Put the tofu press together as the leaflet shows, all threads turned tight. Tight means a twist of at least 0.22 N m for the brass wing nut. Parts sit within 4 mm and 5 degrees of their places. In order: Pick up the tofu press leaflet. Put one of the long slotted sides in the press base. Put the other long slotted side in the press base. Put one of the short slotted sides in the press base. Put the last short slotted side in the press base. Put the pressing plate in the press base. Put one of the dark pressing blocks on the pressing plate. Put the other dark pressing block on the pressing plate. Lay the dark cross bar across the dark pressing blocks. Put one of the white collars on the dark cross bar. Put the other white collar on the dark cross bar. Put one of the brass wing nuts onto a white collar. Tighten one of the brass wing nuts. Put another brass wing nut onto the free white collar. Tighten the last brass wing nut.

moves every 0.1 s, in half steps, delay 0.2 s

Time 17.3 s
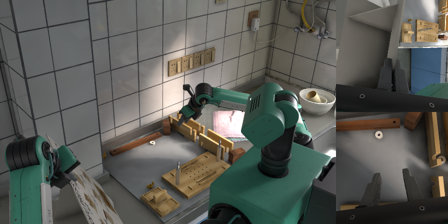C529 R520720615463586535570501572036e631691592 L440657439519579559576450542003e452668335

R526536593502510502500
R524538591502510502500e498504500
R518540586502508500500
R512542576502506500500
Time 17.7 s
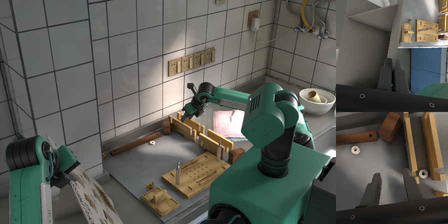C529 R525727635465586538574500567036e633692591 L440657439519579559576450542003e452668335

R503538554
R497530530
R496516512
R500504502
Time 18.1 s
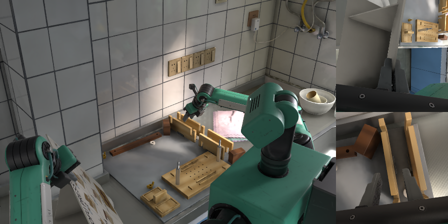C529 R527736651467586540577500563036e631694591 L440657440519579559576450542003e452668335

hold
hold
hold
hold
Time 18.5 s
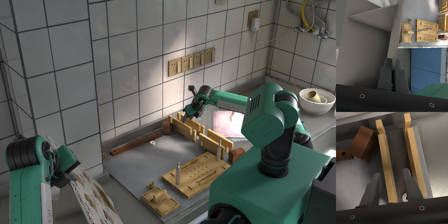C529 R527738652467585540577500564036e629695591 L440657439519579559576450542003e452668335

R500498498
hold
R500498498
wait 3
R490510500
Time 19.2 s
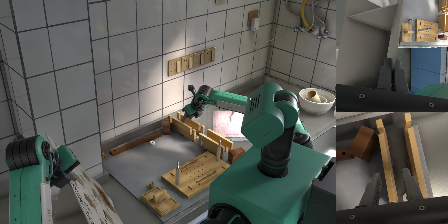C529 R526739652467585540577500563036e629695591 L440657440519579559576450542003e452668335

R478524503500498500500
R474538511
R478542517500498500500
R486536516
R494522510
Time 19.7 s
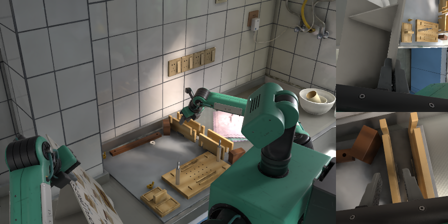C529 R523742653467586540577500564036e625697592 L440657439519579559576450542003e452668335

R500510504
hold
hold
R502498500500500500464
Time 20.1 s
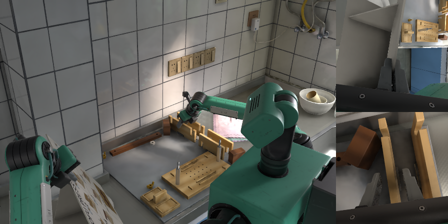C529 R520749656467586539576500565036e622700592 L440657440519579559576450542003e452668335

hold
hold
hold
hold
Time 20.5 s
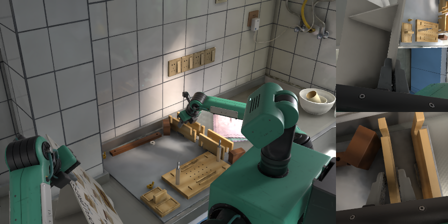C529 R520749656467586539576500565022e621700592 L440657439519579559576450542003e452668335

hold
R500494498
R500480498
R502460498
R504432498
R502408498500498502500
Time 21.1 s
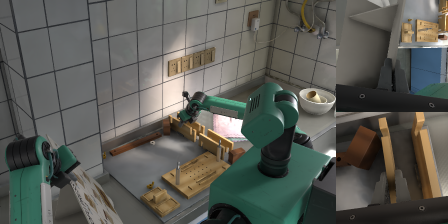C529 R520749656467586539576500565011e621699592 L440657440519579559576450542003e452668335

R502392494500492502500
R502390490500482500500
R503402480500472500500
R501420468500466500500
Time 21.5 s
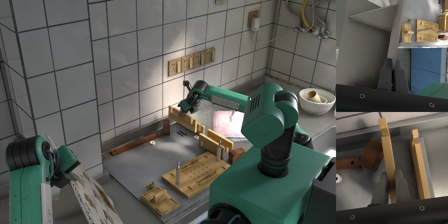C529 R520731656465585539575500566011e622694593 L440657440519579559576450542003e452668335

R501446452502464500500
R504466440500462500500
R504494430500462500500
R504514430500462500500
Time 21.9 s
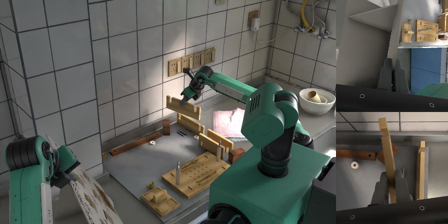C529 R520714649458585530558500581011e625689593 L440657440519579559576450542003e452668335

R502530430500462500500
R504536434500462500500
R502538434500460502500e526502493
R504538434498460500500e518504494
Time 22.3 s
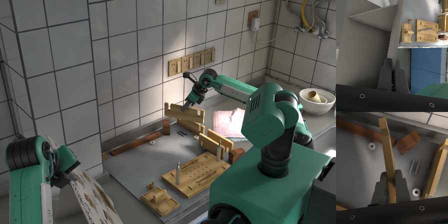C529 R521716635451586518534500594011e632690592 L440657439519579559576450542003e452668335

R502534432498462500500
R500532430500462500500
R498522428500462500500
R496514424500462500500
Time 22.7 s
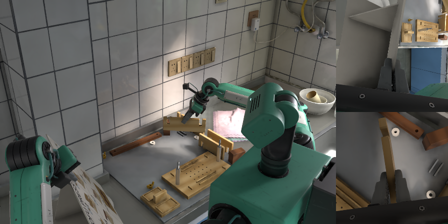C529 R521725621448585503506500600011e636691590 L440657439519579559576450542003e452668335

R490494428500462500500
R486480432500462500500
R490474432500462500500
R500484432500462500500
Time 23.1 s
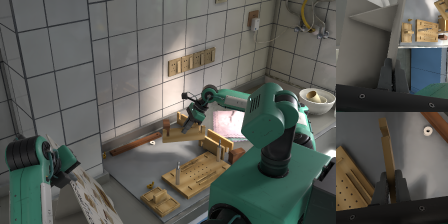C529 R519728606449585489479500598011e637692590 L440657440519579559576450542003e452668335

R516502434500462500500
R530524439500464500500
R540546443500468500500
R541558449500472500500
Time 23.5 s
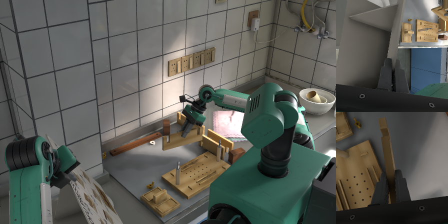C529 R519725592454586476453500588011e635693590 L440657439519579559576450542003e452668335

R531554465500482500500
R517542480
R506522492500498500500
R504506498
